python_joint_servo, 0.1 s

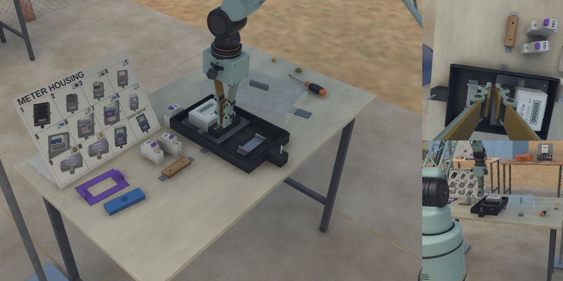R joints -4 44 98 0 38 95, 833 63 123, 0 0 -100, 100 -1 0, 8. Torso joints 158. Camera 82 963 966, 52 -58 -62, -74 -67 0
arm.servo_j([-0.078, 0.764, 1.716, -0.001, 0.662, 1.655])
arm.gripper.move(0.008)
torso.move(0.158)

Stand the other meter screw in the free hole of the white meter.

arm.servo_j([-0.013, 0.799, 1.629, -0.001, 0.716, 1.591])
arm.gripper.move(0.005)
